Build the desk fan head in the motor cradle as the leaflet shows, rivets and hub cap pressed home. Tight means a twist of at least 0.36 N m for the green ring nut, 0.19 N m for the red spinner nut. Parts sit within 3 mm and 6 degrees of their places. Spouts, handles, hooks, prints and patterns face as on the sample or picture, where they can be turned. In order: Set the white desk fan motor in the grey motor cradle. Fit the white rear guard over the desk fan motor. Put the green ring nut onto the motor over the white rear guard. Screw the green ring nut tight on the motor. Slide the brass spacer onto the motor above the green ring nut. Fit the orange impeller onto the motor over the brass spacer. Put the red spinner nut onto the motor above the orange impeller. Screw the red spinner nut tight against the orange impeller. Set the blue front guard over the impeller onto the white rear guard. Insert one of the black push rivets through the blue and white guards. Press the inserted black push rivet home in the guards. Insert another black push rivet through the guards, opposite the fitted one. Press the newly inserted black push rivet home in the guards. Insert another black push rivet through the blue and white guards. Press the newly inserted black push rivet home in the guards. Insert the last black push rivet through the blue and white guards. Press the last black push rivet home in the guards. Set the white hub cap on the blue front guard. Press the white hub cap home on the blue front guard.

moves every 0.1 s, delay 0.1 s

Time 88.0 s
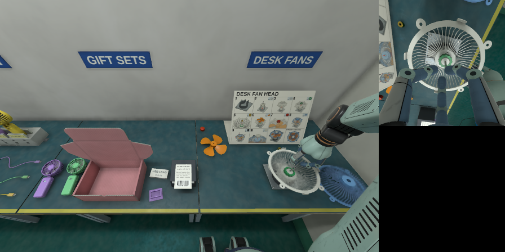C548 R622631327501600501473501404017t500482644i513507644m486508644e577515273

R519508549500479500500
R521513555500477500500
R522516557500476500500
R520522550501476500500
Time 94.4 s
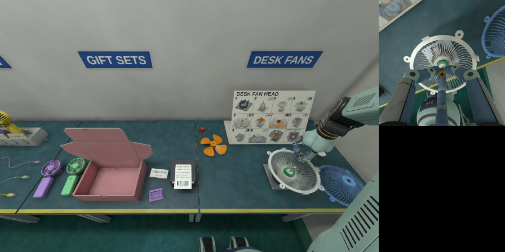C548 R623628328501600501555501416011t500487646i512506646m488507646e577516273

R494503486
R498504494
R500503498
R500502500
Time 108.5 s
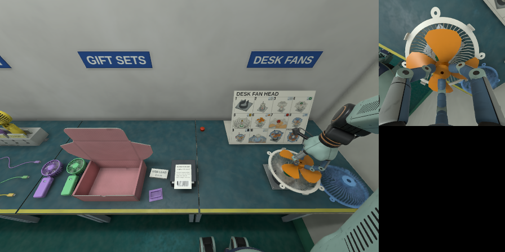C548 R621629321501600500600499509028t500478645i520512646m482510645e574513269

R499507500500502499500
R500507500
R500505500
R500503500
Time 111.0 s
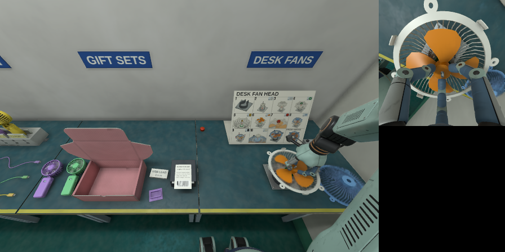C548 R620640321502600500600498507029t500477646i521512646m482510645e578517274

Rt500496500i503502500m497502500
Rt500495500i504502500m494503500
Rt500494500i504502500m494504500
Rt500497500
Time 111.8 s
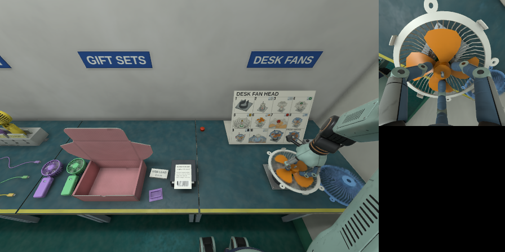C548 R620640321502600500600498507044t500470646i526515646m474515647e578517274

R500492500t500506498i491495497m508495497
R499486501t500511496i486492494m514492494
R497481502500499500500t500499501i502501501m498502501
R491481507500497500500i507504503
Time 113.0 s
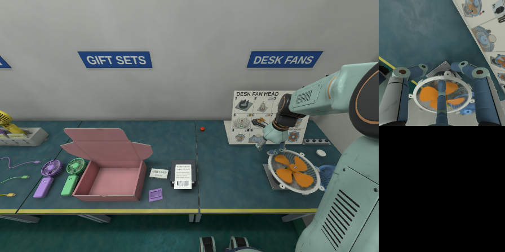C548 R591635346502600500593498537043t500471647i525515647m474515646e568518280

R454513540501486501500
R454513539500486501500
R454512539500486501500
R454512539501486501500
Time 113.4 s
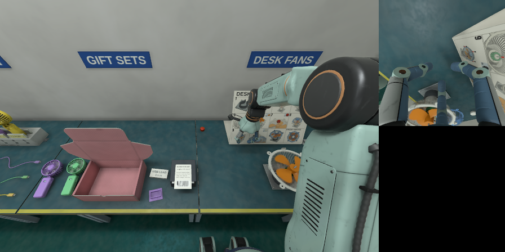C548 R570641363501600500583499556043t500471647i525515647m474515646e562526292

R454512539501486501500
R455512539501486500500
R455513540501486500500
R455514540501486501500
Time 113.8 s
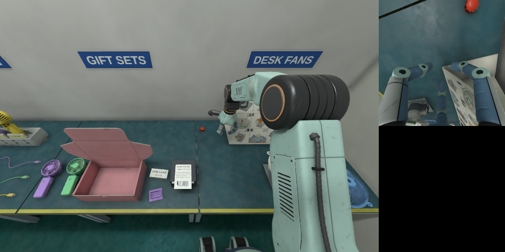C548 R550646381501600500569499572043t500471647i525515647m474515646e554538304

R456515539501487501500
R461517537501487501500
R467520535500488501500
R476522529500491501500
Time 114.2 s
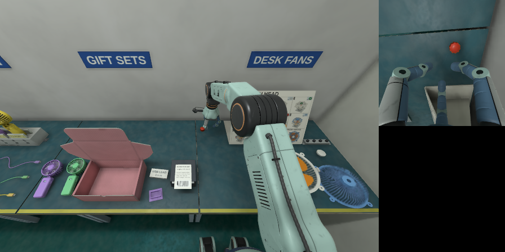C548 R531653397501600500553500585043t500471647i525515647m474515646e545556315

R484520521501493500500
R492514512
R497509505501499501500
hold
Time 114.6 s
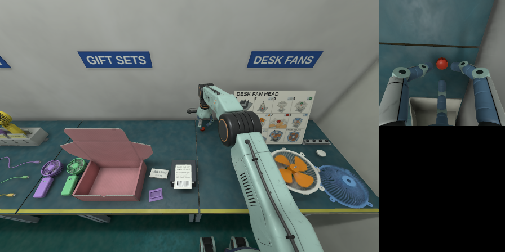C548 R525661405501600500546500589043t500471647i525515647m474515646e540576321

R501501501
hold
hold
hold
hold
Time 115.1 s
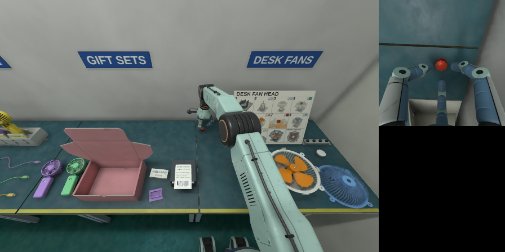C548 R525662405500600501546500589043t500471647i525515647m474515646e540577322

hold
R500505500
R500511499
R500516499
R500517499
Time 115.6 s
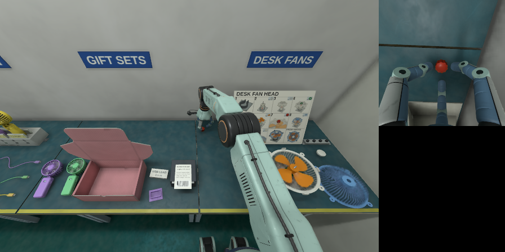C548 R525665405500600501546499589043t500471647i525515647m474515646e540578322

R500514500
R500509500
R500505500
hold
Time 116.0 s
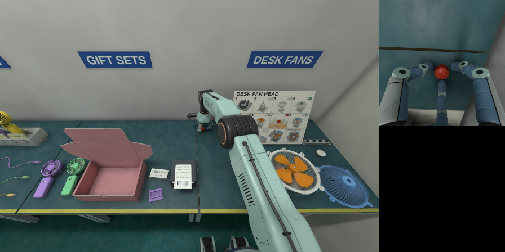C548 R525670405500600501546500589043t500471647i525515646m474515646e540581323

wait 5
Rt500505500i496498500m504498500
hold
Rt500505500i496498500m504498500
Rt500505500i496498500m504498500
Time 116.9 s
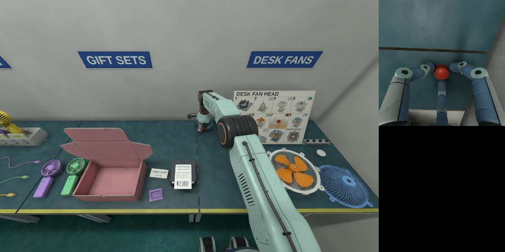C548 R525670405500600501546499589035t500475647i522513646m477513646e540581323

Rt500505500i496498500m504498500
Rt500505500i496497500m504498500
Rt500505500i496497500m504497500
Rt500506498i493496497m507496497
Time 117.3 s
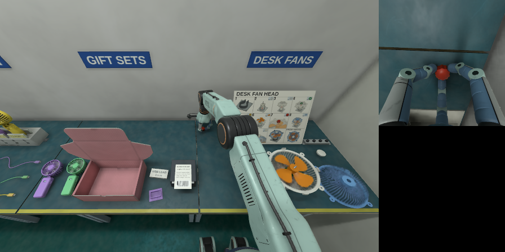C548 R525670405500600501546500589027t500480647i519511647m481511647e540581323

Rt500518491i478487487m522487487
Rt500528482i466480473m534480473
Rt500531479i463479468m537478468
Ri463479469m536479470
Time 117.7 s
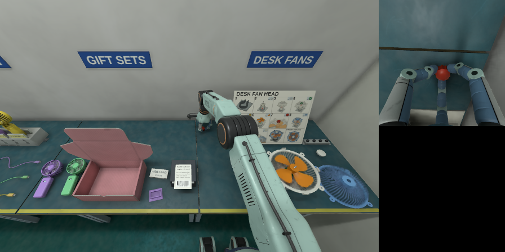C548 R525670405500600501546500589022t500483646i518510646m483510645e540581323

Rt500529481
hold
Rt500528482
R500498500500499500500
R501495499
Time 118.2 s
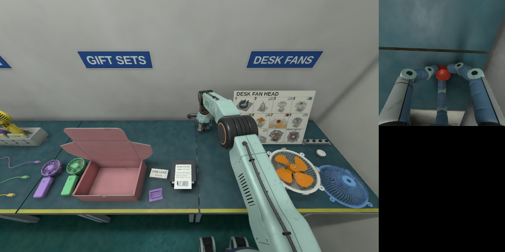C548 R525670405500600501546500589022t500484645i518510646m483510645e540581323

R503488495500495500500
R506479490500490500500
R512472484500484500500
R520468477500477499500i462480469
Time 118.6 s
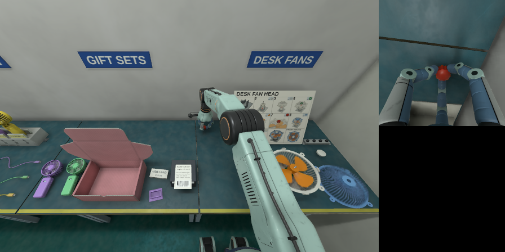C548 R527663402500600501535499594022t500484645i518510646m483510645e541574321

R526470472500473499500
R531476469499471500500
R536482467499470500500
R538486467499470500500m537480470
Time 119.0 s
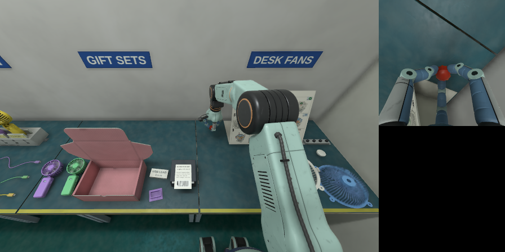C548 R539652389500600502494498600022t500484645i517511646m483510645e547551313

R538488468499471500500
R539489468499471499500
R539489468499471499500
R538489469499471500500
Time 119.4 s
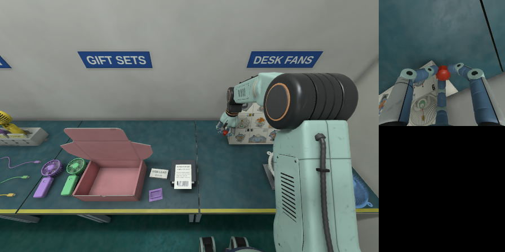C548 R556646375500600502452499588022t500484645i517511646m483510645e555536303

R539488468499471500500
R539488468499471499500
R539489468499471499500t500527482m538481470
R538489468499471500500
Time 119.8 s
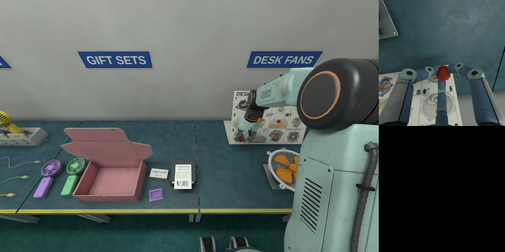C548 R574641361500600502419499559022t500484645i517511646m483510645e562526293

R538489469499471500500
R539489469499471499500
R539489468499471499500
R539488468499471500500
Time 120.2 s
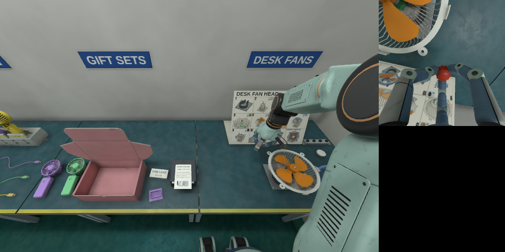C548 R591636347500600501402500519022t500484645i518511646m483511645e567520283

R538488469499471500500
R539489468500470499500
R537491469500472499500
R535492471499473499500
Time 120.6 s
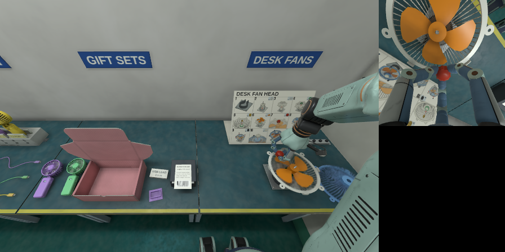C548 R608631333500600502403501475022t500484645i518511646m483511645e571515275

R529495476499477500500
R523499482499483500500
R515503488500489499500
R507505495500495499500
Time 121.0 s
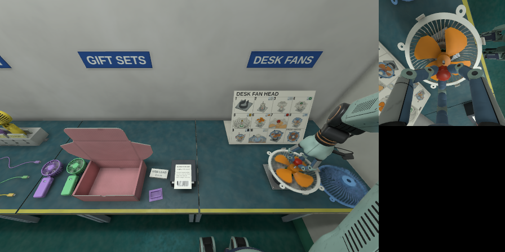C548 R620630323500600501415501447022t500484645i518511646m483511645e575514270

R502504499t500526483i462481468m538481469
hold
hold
hold
R500500500500499500500
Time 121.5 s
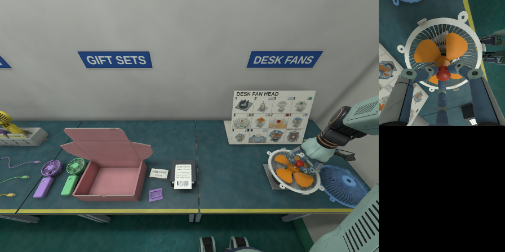C548 R621631322501600501416501445022t500484645i518511646m483511645e576514270

hold
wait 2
R499501499
R499503499
R499506500t500526485
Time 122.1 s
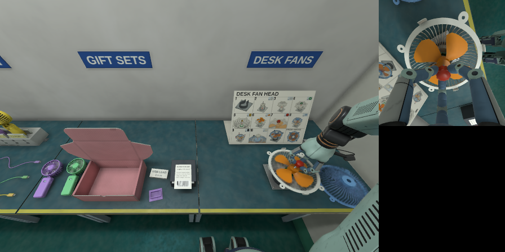C548 R621631322501600501417501444022t500484645i518511646m483511645e576514270

R500507500
R500507500
R500506500
R500504500
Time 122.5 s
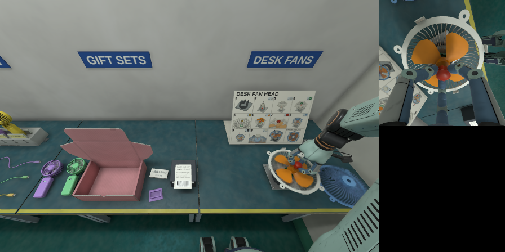C548 R621634322501600501417501444022t500484645i518511646m483511645e577515272

R500502500
hold
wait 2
R500501500
R500503500
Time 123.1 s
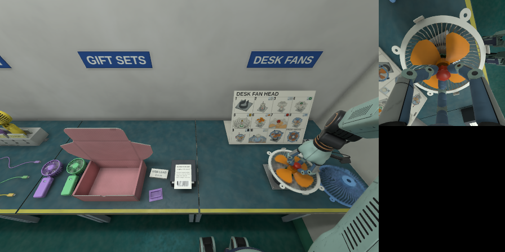C548 R621635322501600501417501444022t500484645i518511646m483511645e577515272

R500503500
R500503500
hold
Rt500525484i461481467m539482468
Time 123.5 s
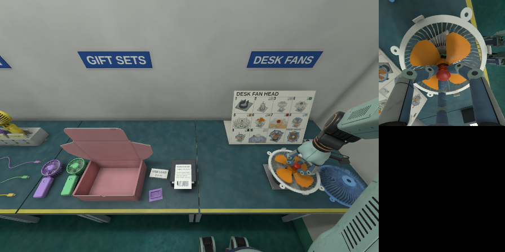C548 R621637322501600501417501444022t500484645i518511646m483511645e577516273

hold
hold
R500500499500523500500
R500500499500546500500
R500500499500555500500
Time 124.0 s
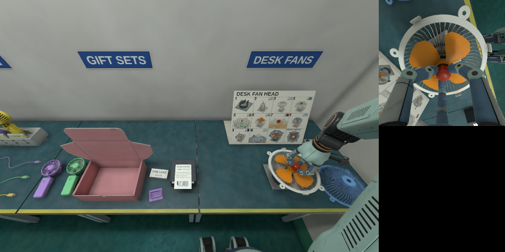C548 R621637322501600501410501456022t500484645i518511646m483511645e577516273

R500500499500555499500
R500500498500555499500
R499500498501554500500
R499500499501556500500
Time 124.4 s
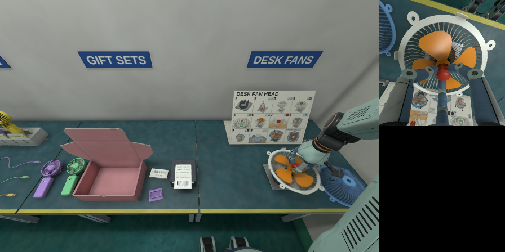C548 R621637322502600500407501536022t500484645i518511646m483511645e577516273

R499500499500555500500
R499500499500555500500
R499500500500554500500
R499500500500555500500
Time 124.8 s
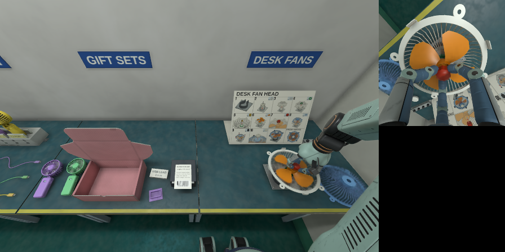C548 R621637321501600501464500593022t500484645i518511646m483511645e577515272

R499500500500555500500t500524485i460482468
R498500500501555500500
R498500501501556500500
R499500501500556500500
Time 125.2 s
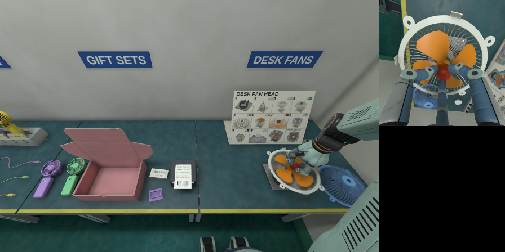C548 R620637321501600501544499590022t500484645i518511646m483511645e577515272

R500500501500555500500
R499500501500554500500
R499500501500555500500
R500500501500555500500
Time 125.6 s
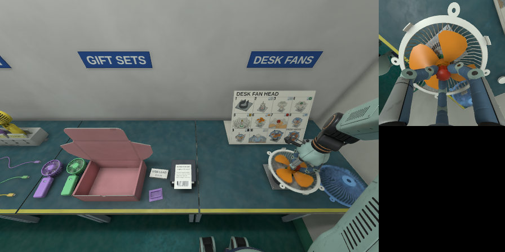C548 R620637322501600501596499527022t500484645i518511646m483511645e577515272

R500500502500555500500
R501500501501555500500
R501500501501555500500
R501500501500555500500
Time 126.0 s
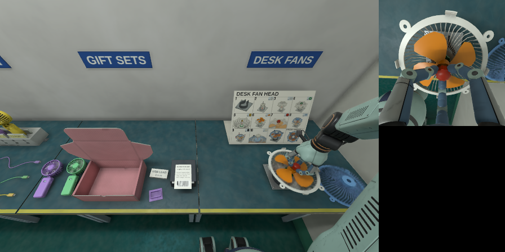C548 R620637322501600501585500447022t500484645i518511646m483511645e577516273

R501500501500556500500
R501500500500554500500
R501500500500555500500
R502500500500555500500t501524486i460483467m538481468
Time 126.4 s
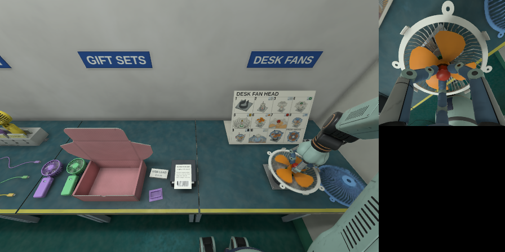C548 R620637322501600501518500402022t500484645i518511646m483511645e577516273

R501500500501552499500
R501500500500532499500
R500500500500511500500
R500500500
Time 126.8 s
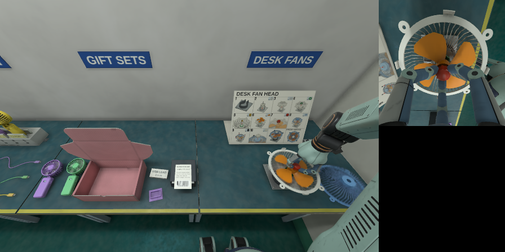C548 R621637323502600501451501413022t500484645i517511646m483511645e577516273

R500500499500500500500
hold
R500500500t501518490i467486477m531485478
Rt500506497i487495494m512494494
Rt500499500i501500500m499500500
Rt500497500i502501500m498502500
Rt500496500i504502500m497502500
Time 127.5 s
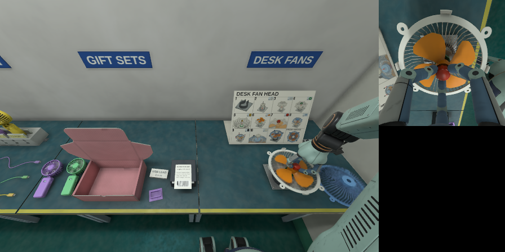C548 R621637322501600501450501413026t500482646i519511646m481511646e577516273

Rt500492500i505503500m495503500
Rt500492501m494503501
Rt500495501i502501501m497501501
hold
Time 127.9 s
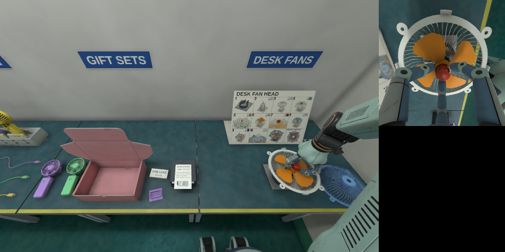C548 R621637322501600501450501413039t500474646i524514646m476514646e577516273

hold
R500500500500479500500
R500500500500457500500
R500500500500449500500
R500500500500449500500
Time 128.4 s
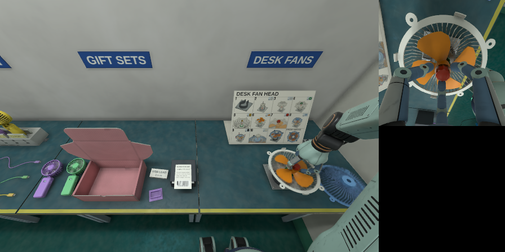C548 R621637322501600501480501402039t500473647i524514647m476514647e577516273

R500499500499448500500
R500499499499448500500
R500500500500449500500
R500500500500448500500
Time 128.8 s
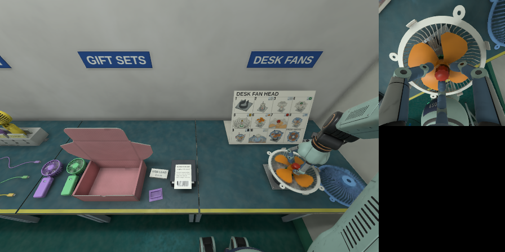C548 R621637322501600500555500416039t500473647i524514647m476514647e577516273

R500500500499448500500
R500500500499449500500
R500500500500449501500
R500500499500448501500
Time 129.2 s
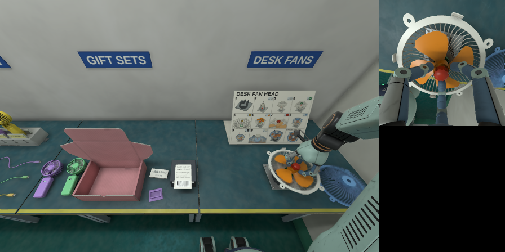C548 R621637322502600500598498479039t500473647i524514647m476514647e577516273

R500500499500449500500
R500499500500449500500
R500499500499448500500
R501500500499448500500
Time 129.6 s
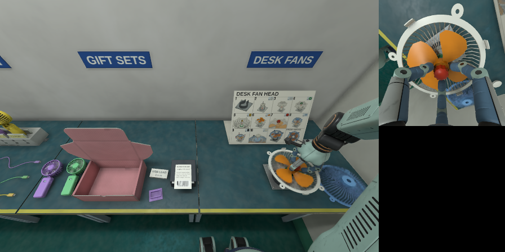C548 R621637322501600501584499554039t500473647i524514647m476514647e577516273

R500500500500448500500
R500500500500449500500
R500500500500448500500
R500500500499449500500
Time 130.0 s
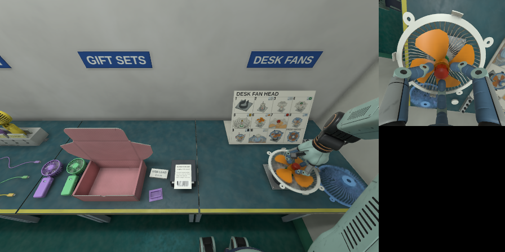C548 R621637322501600501521499598039t500473647i524514647m476514647e577516273

R500500500499448500500
R500500500500448500500
R500500500500449500500
R500499500500449500500
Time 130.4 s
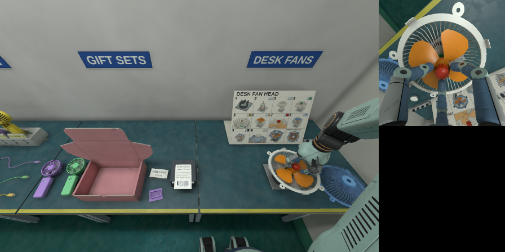C548 R621637322501600501446500584039t500473647i524514647m476514647e577516273

R500499500500449500500
R500500500500449500500
R500500500499449500500
R500500500499448499500
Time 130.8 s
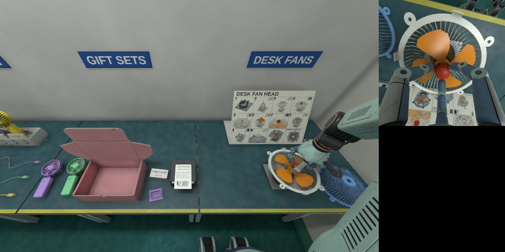C548 R621637322501600501403501522039t500473647i524514647m476514647e577516273

R500500500500448500500
R500500499500453500500
R500500499500471500500
R500500500500489500500
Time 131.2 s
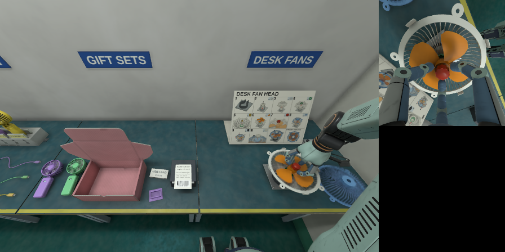C548 R621637322501600501414501449039t500473647i524514647m476514647e577516273

hold
hold
Rt500505500i495497500m505497500
hold
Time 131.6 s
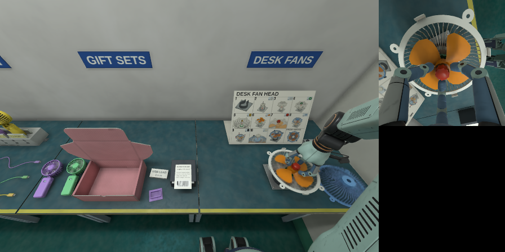C548 R621637322501600501420501441039t500473647i524514647m476514647e577516273

Rt500505500i495497500m505497500
Rt500505500i495497500m505497500
Rt500505500i495497500m501500500
Rt500503500i499499499
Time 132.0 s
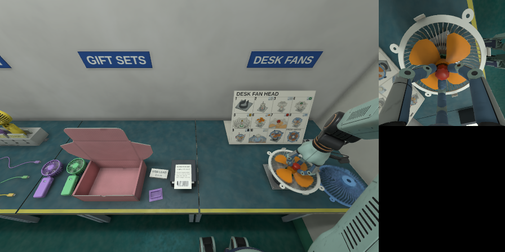C548 R621636322501600501419501441027t500479647i519511647m481511647e577516273

R500500500t500512494i484490491m517490491
Rt500521488i472484481m529483481
Rt500523487i470483479m531482479
hold
Rm529482480
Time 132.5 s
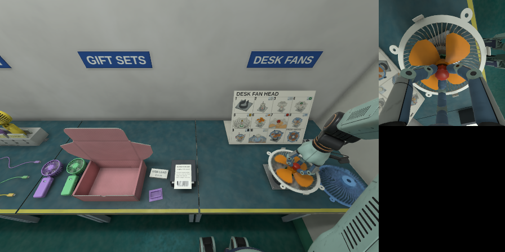C548 R621637322501600501419501441023t500482646i516510646m482511646e577516273

Ri472484481
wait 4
R500498500
hold
hold
hold
R500499500500522500500
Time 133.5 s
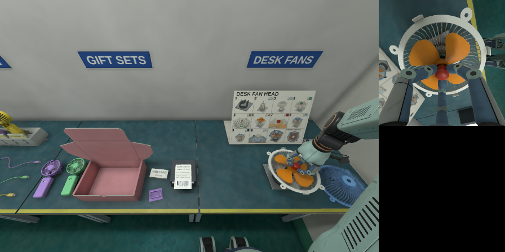C548 R621637322501600501419501441023t500482646i516509646m482511646e577516272

R500499499500543500500
R499499499501551500500t500523486i470485478m530480478
R499499499501552500500t500526484i466483475m533479474
R499499499500551500500t500529481i463481470m536477469
